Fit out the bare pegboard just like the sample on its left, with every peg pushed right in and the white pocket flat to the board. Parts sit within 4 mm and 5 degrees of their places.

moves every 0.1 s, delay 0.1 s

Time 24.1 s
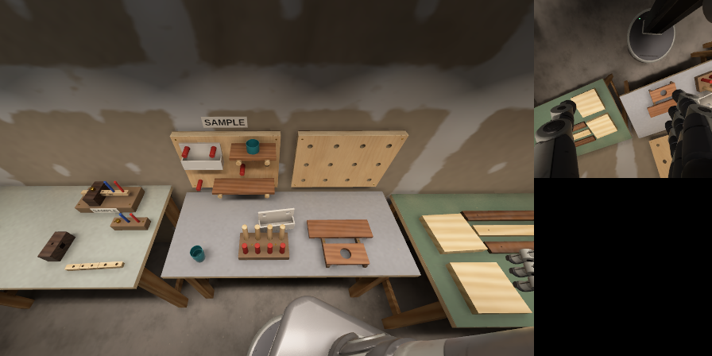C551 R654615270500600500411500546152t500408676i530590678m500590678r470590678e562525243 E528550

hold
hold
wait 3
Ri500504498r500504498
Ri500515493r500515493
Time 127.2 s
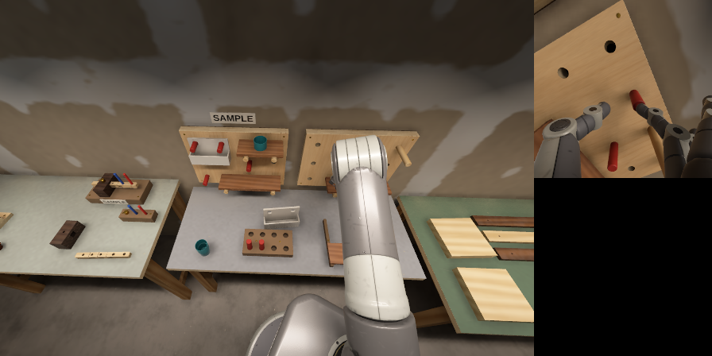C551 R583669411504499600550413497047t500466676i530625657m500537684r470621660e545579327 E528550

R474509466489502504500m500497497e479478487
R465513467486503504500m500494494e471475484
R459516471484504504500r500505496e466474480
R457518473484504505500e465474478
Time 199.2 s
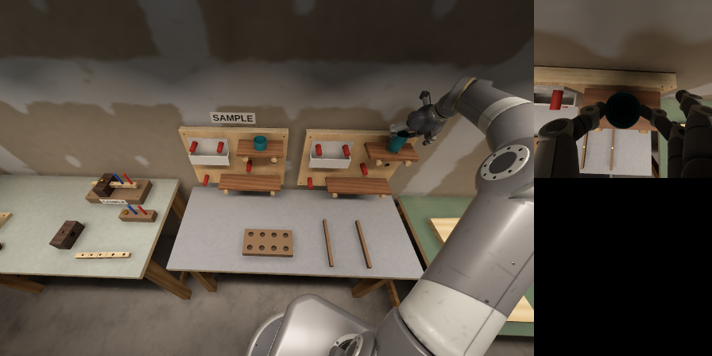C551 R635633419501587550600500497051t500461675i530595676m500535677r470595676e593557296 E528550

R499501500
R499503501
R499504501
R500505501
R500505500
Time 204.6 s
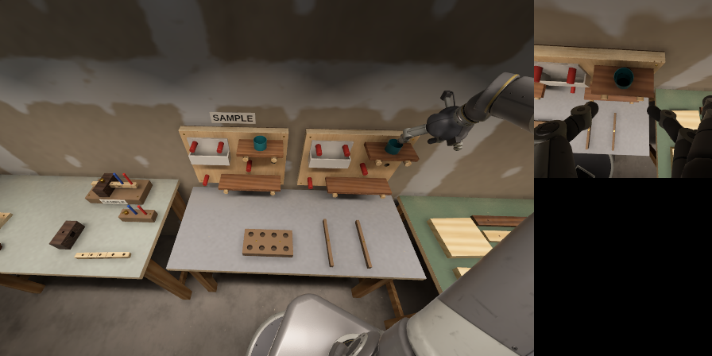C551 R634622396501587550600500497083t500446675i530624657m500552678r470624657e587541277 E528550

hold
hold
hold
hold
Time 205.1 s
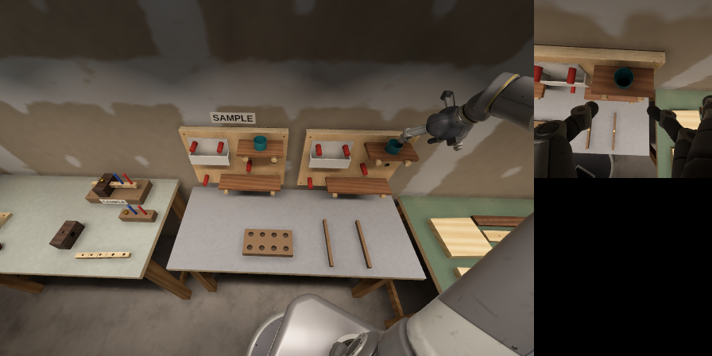C551 R634622396501587550600500497083t500446675i530624657m500552678r470624657e587541277 E528550

done
